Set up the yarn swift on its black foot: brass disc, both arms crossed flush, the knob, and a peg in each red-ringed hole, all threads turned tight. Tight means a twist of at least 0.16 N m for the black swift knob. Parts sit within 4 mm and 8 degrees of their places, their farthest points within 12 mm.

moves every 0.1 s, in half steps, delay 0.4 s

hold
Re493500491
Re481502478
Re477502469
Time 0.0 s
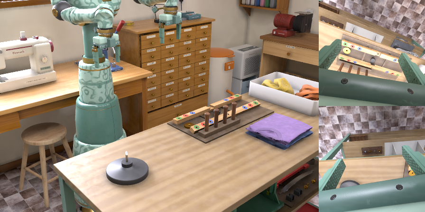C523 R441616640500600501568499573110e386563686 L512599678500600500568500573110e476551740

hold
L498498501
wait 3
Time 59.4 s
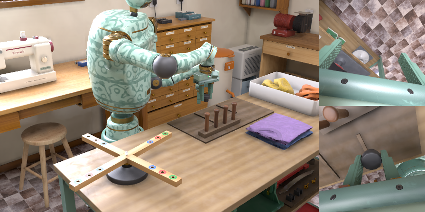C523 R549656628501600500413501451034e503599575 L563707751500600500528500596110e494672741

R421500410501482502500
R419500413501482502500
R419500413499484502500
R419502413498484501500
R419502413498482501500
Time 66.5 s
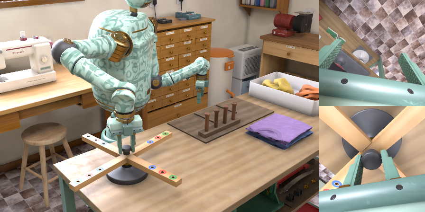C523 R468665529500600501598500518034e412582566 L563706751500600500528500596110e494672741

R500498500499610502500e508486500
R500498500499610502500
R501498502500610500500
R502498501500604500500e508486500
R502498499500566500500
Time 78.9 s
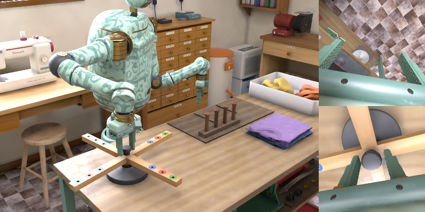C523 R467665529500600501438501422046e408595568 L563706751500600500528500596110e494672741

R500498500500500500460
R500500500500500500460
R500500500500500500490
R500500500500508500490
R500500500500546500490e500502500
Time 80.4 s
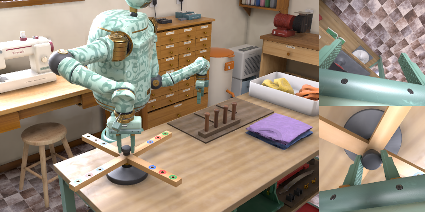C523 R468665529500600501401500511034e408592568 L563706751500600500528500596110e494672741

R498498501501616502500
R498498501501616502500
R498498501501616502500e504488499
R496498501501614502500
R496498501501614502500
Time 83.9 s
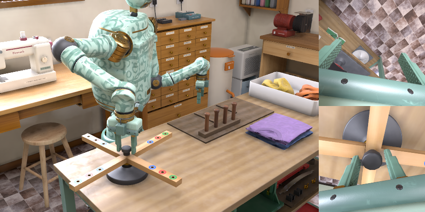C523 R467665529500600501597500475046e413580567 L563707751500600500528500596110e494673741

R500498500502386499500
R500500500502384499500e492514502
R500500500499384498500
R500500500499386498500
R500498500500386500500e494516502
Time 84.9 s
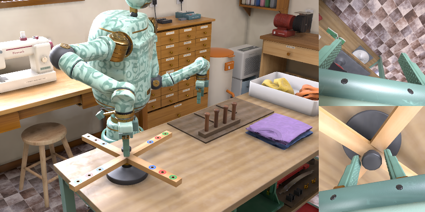C523 R467665529500600501478499597046e410587567 L563706751500600500528500596110e494673741

R501500502500386500500
R500498500499386498500e493514504
R500498500501386498500
R498500501502386499500
R500500500500384500500e498516501
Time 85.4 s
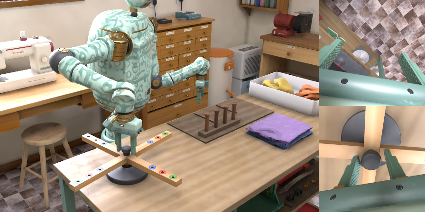C523 R467665529500600501405499531046e409591567 L563706751500600500528500596110e494673741

R500500500499392498500
R500498500499432498500
R498498501500472500500
hold
hold
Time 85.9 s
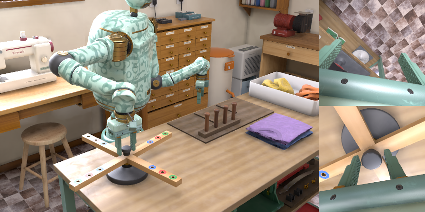C523 R467665529499600501424500435046e408594568 L563706751500600500528500596110e494673741

R500500500500502500460
R500500500500502500460
R500500500500500500465
hold
R498500501500508500500
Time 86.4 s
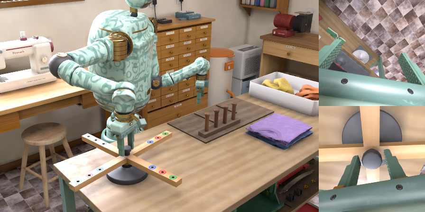C523 R467665529500600501448501415046e408595568 L563706751500600500528500596110e494673741

R498500501500546500500
R498500501500588500500e500494500
R500500500500610500500
R500500500499614502500
R498500501499614502500e502486499
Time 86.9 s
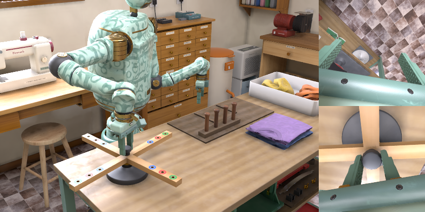C523 R467665529500600501446501416034e408595568 L563706751500600500528500596110e494673741

R498498501499614502500
R498498501501616502500
R498498501501614502500e507490496
R498498501501614502500
R498498501501616502500
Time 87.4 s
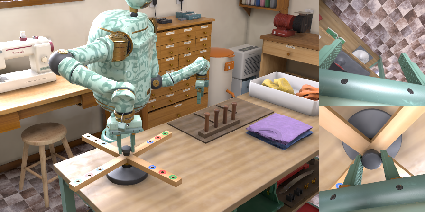C523 R468665529500600501400501490034e408592568 L563706751500600500528500596110e494673741

R498498501501616504500e504488499
R496498501501616504500
R496498501501614502500
R496498501501614502500
R496498501502614501500e504490499
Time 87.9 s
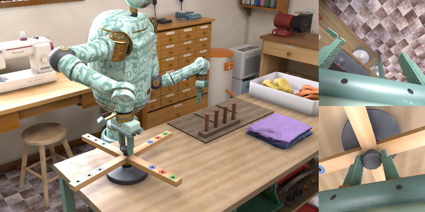C523 R468665529501600501440500580034e409589567 L563706751500600500528500596110e494673741

R496498501501616502500
R497498503501616502500
R497498503501614502500e508486498
R497496503500614500500
R497496503500616500500
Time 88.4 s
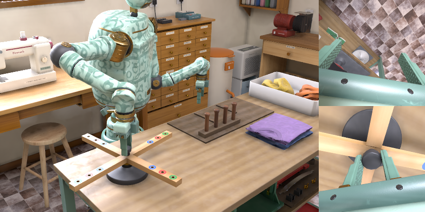C523 R468665529500600500537500593034e410585567 L563706751500600500528500596110e494673741

R499496502501616502500e508490498
R499496502501614502500
R499496502500614500500
R499496502500616500500
R499496502501616502500e508484500
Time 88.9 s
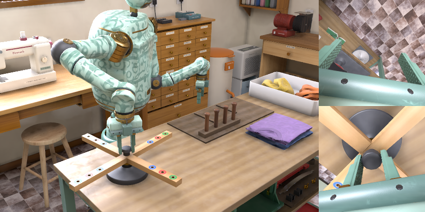C523 R468665529500600500599500515034e412581567 L563706751500600500528500596110e494673741

R499496502501614502500
R499496502501614502500
R499496502501608502500e508486500
R501496502501570502500
R501496502500528500500
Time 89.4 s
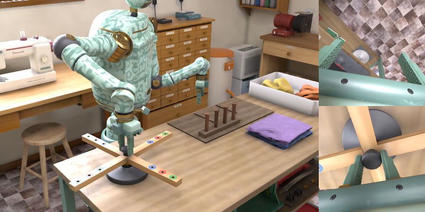C523 R467665529500600501564501423034e414578567 L563706751500600500528500596110e494673741

hold
hold
R500496500500498500512
R500496500500490500500
R501496502500456500500
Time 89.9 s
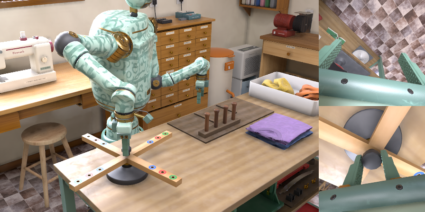C523 R467665529500600501497501400034e416575566 L563706751500600500528500596110e494673741

R499498502502416499500
R498500501502394499500
R498500501500392500500e488518501
R500500500500392500500
R500500500502390499500
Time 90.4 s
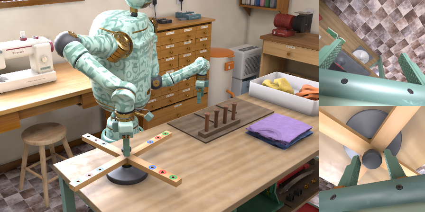C523 R468665529500600501518501402046e416575566 L563706751500600500528500596110e494673741

R498500501502390499500e492516500
R500498500501390498500
R500498500499392498500
R500500500500390500500e496518499
R498500501500390500500
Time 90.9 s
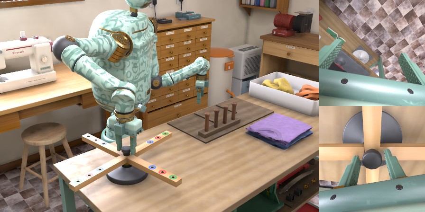C523 R467665529499600501592501460046e414579566 L563706751500600500528500596110e494673741

R500500500500390500500
R498500501500392500500
R501500502500392500500e492514502
R500500500502392499500
R500498500502390499500
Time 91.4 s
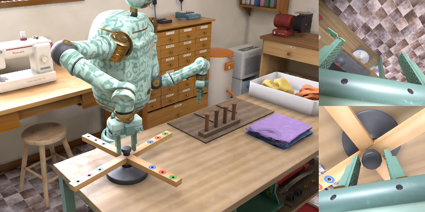C523 R467665529500600501584500554046e411583567 L563706751500600500528500596110e494673741

R498498501500390500500e494514502
R498498501499392498500
R500500500499392498500
R500500500500390500500e496514501
R501500502500390500500
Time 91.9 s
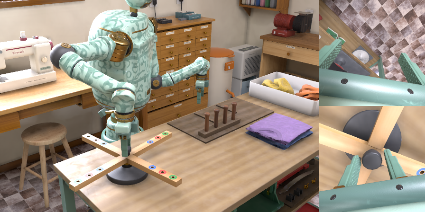C523 R467665529500600501502499600046e410586567 L563706751500600500528500596110e494673741

R501500502500392500500
R498500501500390500500e496514501
R500498500502398499500
R500498500502434499500
R500500500500474500500
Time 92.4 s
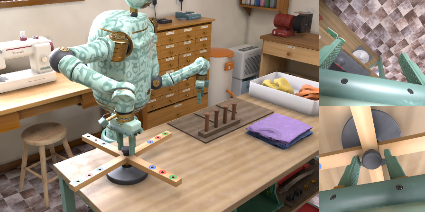C523 R467665529500600501418499558046e409590567 L563706751500600500528500596110e494673741

hold
hold
R498498501500500500460
R500498500500500500460
R501500502500500500460
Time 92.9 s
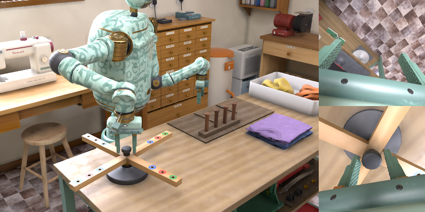C523 R467665529499600501400499502046e409592567 L563706751500600500528500596110e494673741

R498500501500502500490
R498500501500508500490
R498500501500546500490
R498500501500586500500e500494500
R498500501498608501500
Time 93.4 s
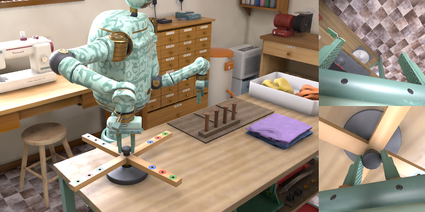C523 R468665529500600501400500502034e409592567 L563706751500600500528500596110e494673741

R498500501498612501500
R498498501500612500500e504488499
R498498501500608500500
R498498501500584500500
R498498501501554502500
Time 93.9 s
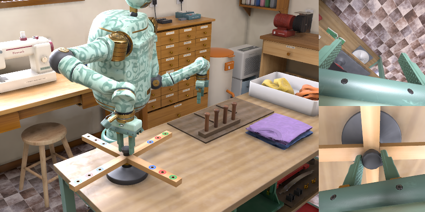C523 R468665529500600501419499559034e409590567 L563706751500600500528500596110e494672742

R498498501501530502500
R498498501500518500500
R498498501500512500500
R498498501500512500500
R498498501500512500500
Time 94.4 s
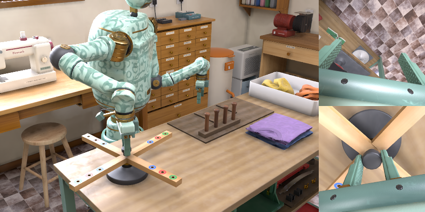C523 R468665529500600501479499598034e410587567 L563706751500600500528500596110e494673741

R498498501501514502500e498504501
R498498501501522502500
R498498501500532500500
R498498501500536500500
R498498501500534500500
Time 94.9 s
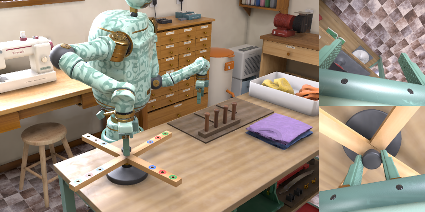C523 R468665529500600501491499600034e410586567 L563706751500600500528500596110e494673741

R498498501500528500500
R498498501501520502500
R500498500500494500500
hold
hold
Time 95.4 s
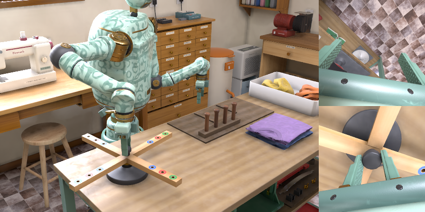C523 R468665529500600501519499598034e410586567 L563706751500600500528500596110e494673741

hold
hold
R498498501500510500500
R498498501500520500500
R498498501500526500500
R500498500500526500500
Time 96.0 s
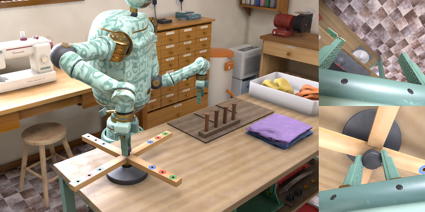C523 R468665529500600501518499598034e410586567 L563706751500600500528500596110e494673741

R500498500500528500500
R500498500500526500500
R498498501500518500500
hold
hold
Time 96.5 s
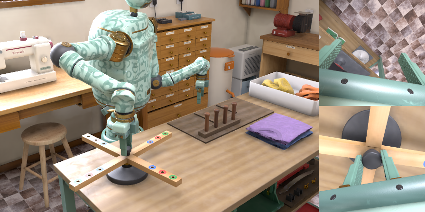C523 R468665529500600501535499594034e411585567 L563706751500600500528500596110e494673741

hold
hold
R500498500500502500512
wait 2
R501500502500500500500
R501492502
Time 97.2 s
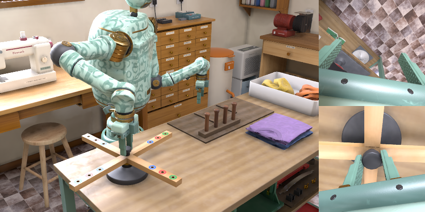C523 R468665529500600501544499590034e411584567 L563706751500600500528500596110e494673741

R498478501
R501462504e490496507
R510452512500498500500e490496507
R530452527500494500500e502496499
R552462546500492500500e514498492
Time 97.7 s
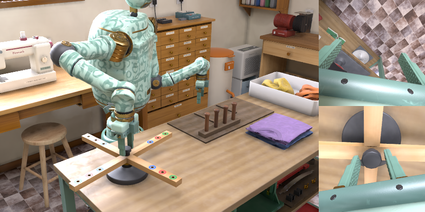C523 R468664529500600501545499590046e411584567 L563706751500600500528500596110e494673741

R571474561500490500500e527504484
R580482569500490500500e537514477
R582490570500490500500
R583494572500490500500
R583498574500490500500
